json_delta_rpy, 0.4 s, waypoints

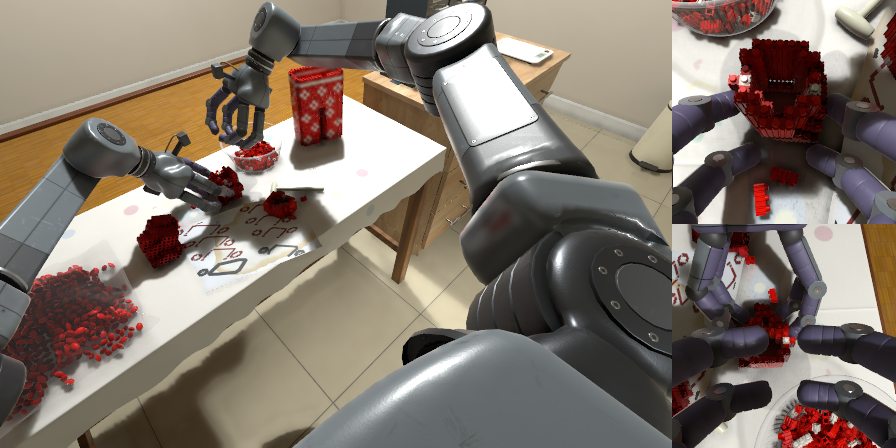R 774 -317 853, 8 62 -78, 100 -4 6, 18, tips 22 -19 156, 22 19 156, -22 18 156, -22 -19 156. L 753 -247 751, 1 -62 -79, -100 -2 -1, 59, tips 22 38 176, 22 -40 177, -22 -28 174, -22 28 174. Camera 108 -53 1307, 49 -45 -75, -68 -73 0

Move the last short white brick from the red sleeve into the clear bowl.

{"right": {"position": {"x": -32.0, "y": 50.6, "z": -13.0}, "rotation": {"roll": 8.1, "pitch": 2.8, "yaw": 2.7}, "thumb": {"thumb_x": 0.0, "thumb_y": 0.4, "thumb_z": 0.6}, "index": {"index_x": 0.0, "index_y": 0.1, "index_z": -0.1}, "middle": {"middle_x": 0.0, "middle_y": 0.3, "middle_z": 0.2}, "ring": {"ring_x": 0.0, "ring_y": -0.1, "ring_z": -0.1}}, "left": {"position": {"x": 0.2, "y": -0.1, "z": -0.3}, "rotation": {"roll": 0.1, "pitch": 0.1, "yaw": 0.0}, "grip": 0.30, "thumb": {"thumb_x": 0.0, "thumb_y": -7.6, "thumb_z": -1.2}, "index": {"index_x": 1.0, "index_y": 12.9, "index_z": -2.1}, "middle": {"middle_x": 0.0, "middle_y": 0.4, "middle_z": -0.1}, "ring": {"ring_x": 0.0, "ring_y": -0.4, "ring_z": -0.1}}}
